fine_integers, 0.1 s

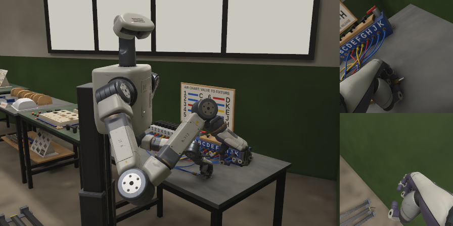R 499 -257 317, 0 0 -100, 100 0 0, 16, tips 17 25 106, 17 69 108, 6 44 74, -10 41 66, -22 40 60. L 371 337 -6, 10 -4 -99, -43 -90 0, 1, tips 17 -35 105, 19 -57 106, 7 -43 68, -10 -41 61, -21 -40 55. Base. Camera 479 -1259 728, -19 96 -22, 98 20 0
49909,-25703,31696,22231,22171,-26,1589,1684,2535,10643,1735,6873,10805,593,4375,7441,-983,4058,6603,-2175,3953,5957,37064,33665,-569,30403,-6930,1611,77,1725,-3454,10529,1868,-5714,10621,668,-4349,6763,-992,-4062,6062,-2082,-4040,5471,0,0,0

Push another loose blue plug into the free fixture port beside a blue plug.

49967,-25649,31686,22231,22170,-42,1609,1693,2458,10641,1656,6873,10800,593,4376,7452,-986,4065,6551,-2159,3953,5960,37011,33756,-371,30406,-6919,1563,0,2079,-5942,8949,2380,-3437,9028,667,-4348,6504,-996,-4109,5836,-2090,-4027,5297,4,3,3
